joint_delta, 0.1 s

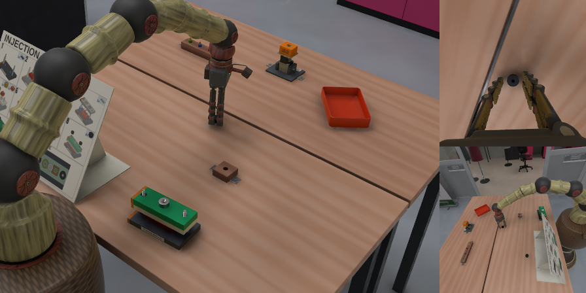R joints -17 49 18 54 0 59 -113, 769 224 27, 0 0 -100, -77 -64 0, 48. Torso joints 236. Base. Camera -245 -981 1100, 52 60 -61, 78 -62 5

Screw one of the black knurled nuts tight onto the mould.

R499502499498500502501460
